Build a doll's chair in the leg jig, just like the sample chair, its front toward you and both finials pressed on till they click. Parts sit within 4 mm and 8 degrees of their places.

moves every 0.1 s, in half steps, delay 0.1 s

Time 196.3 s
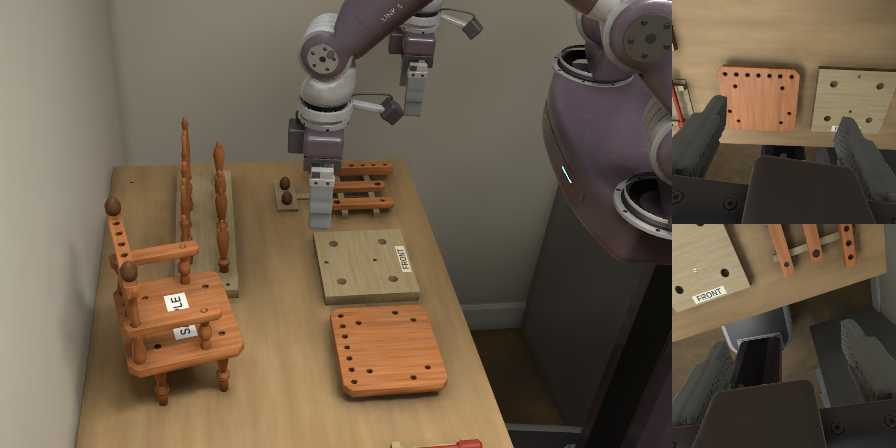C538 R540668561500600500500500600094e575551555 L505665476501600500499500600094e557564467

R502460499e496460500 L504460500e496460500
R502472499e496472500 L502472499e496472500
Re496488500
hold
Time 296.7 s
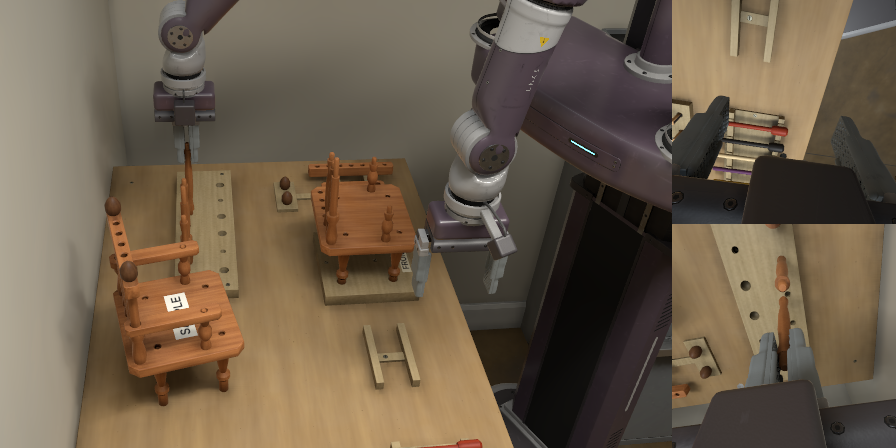C538 R449688538499600500401499486011e503585544 L552684456500600500599500514090e574560461

R606442439
R610442439
R611444441
R610446443
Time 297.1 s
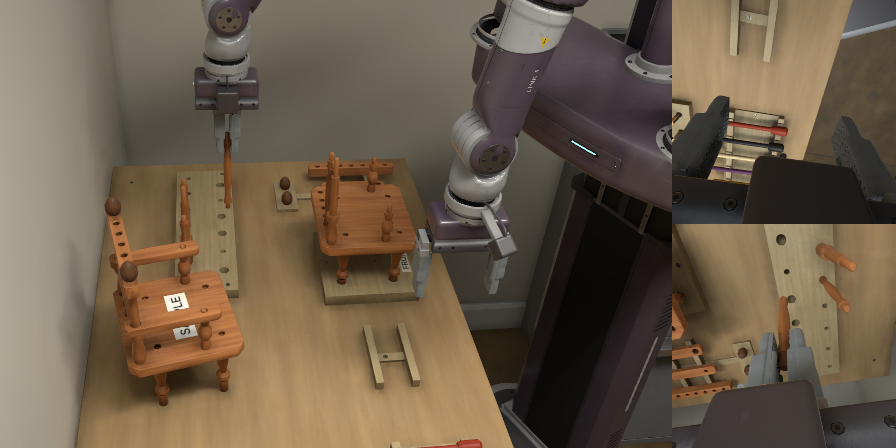C538 R468676526498600500401498486011e515566537 L552684456500600500599500514090e574560461

R617454456
R621468472
R614486492
R597500506
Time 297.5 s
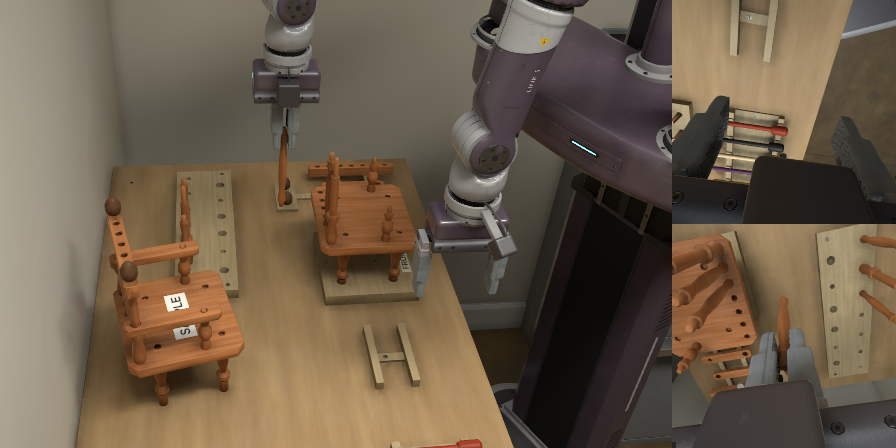C538 R491667516498600500401498486011e530552532 L552684456500600500599500514090e573560461

R564512508
R535518506501500497500
R517514502
hold
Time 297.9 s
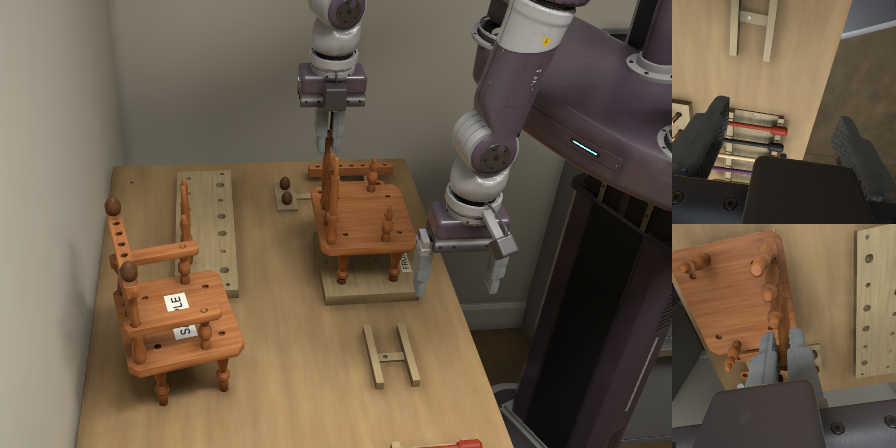C538 R506669517500600500401500486011e535549532 L552684456500600500599500514090e573560461

R503500501
hold
hold
R503502501
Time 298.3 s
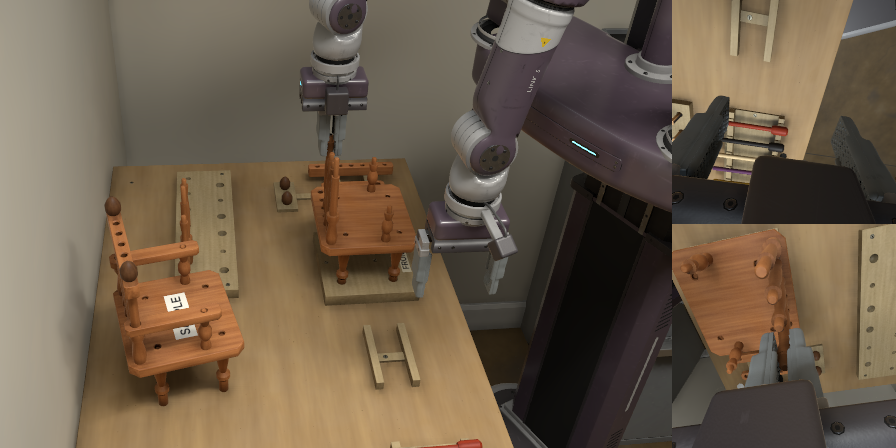C538 R506670517500600500401500486011e535550531 L552684456500600500599500514090e574560461

R501508502
R501510502
R503508501
R503504501
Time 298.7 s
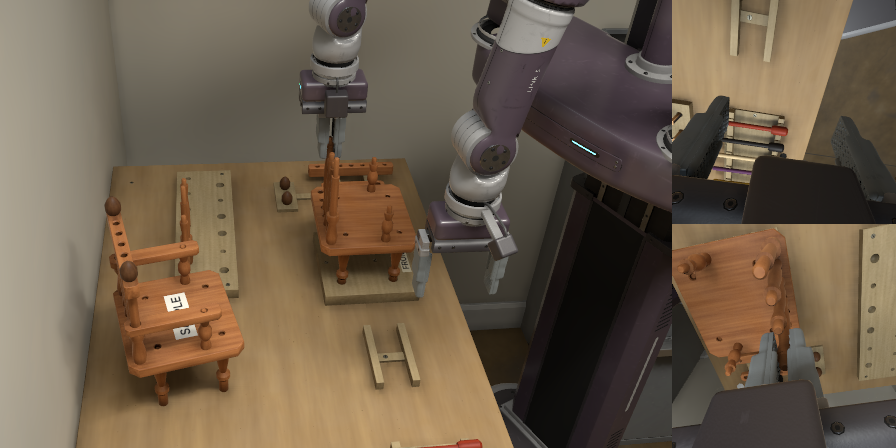C538 R506671517500600500401500486011e534551531 L552684456500600500599500514090e573560461

R503504501
R503504501
R502506499
R503508501
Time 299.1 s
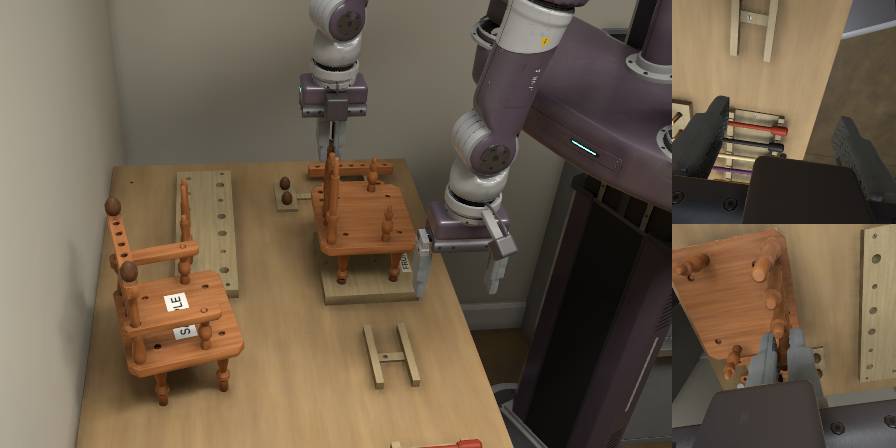C538 R506673517500600500401500486011e533552531 L552684456500600500599500514090e574560461

R503508501
R503504501
hold
hold
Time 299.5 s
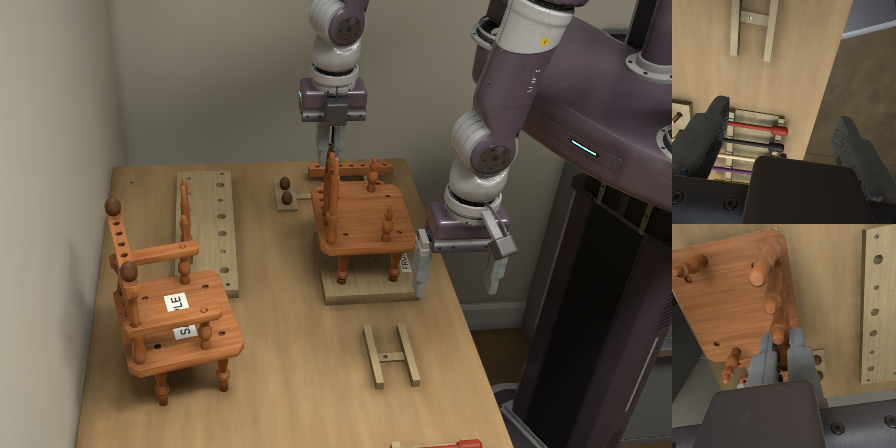C538 R506674517500600500401500486011e532553530 L552684456500600500599500514090e574560461

R503500501500500500516
hold
hold
hold
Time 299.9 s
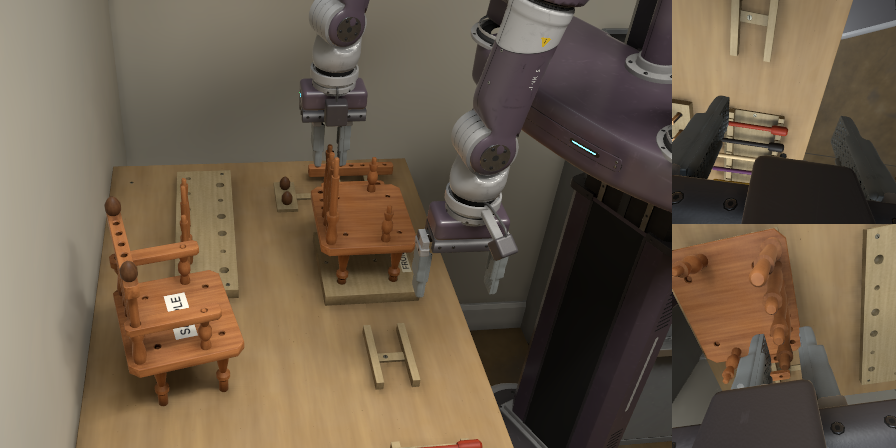C538 R506675517500600500401500486027e532553530 L552684456500600500599500514090e574560461

R502486499
R503464501
R503442501
R503426501
